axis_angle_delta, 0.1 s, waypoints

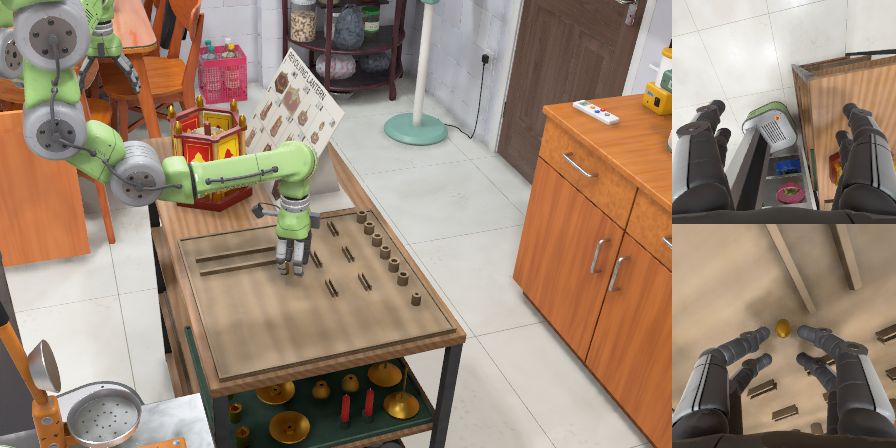R 478 -302 34, 0 0 -100, 70 71 0, 30, tips 18 -23 146, 18 23 147, -18 23 147, -18 -23 147. L 373 467 170, 0 0 -100, 89 -46 0, 126, tips 18 74 147, 18 -74 147, -18 -74 147, -18 74 147. Base. Camera -231 -1422 1028, 49 67 -56, 82 -56 4

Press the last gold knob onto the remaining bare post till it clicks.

right position: -0.1 0.0 0.0; gripper: 2.8; thumb: 0.0 0.2 0.0; index: 0.0 -0.3 0.0; middle: 0.0 -0.2 0.0; ring: 0.0 0.2 0.0
left position: 0.0 0.1 -0.1
base: 0.0 0.0 0.0
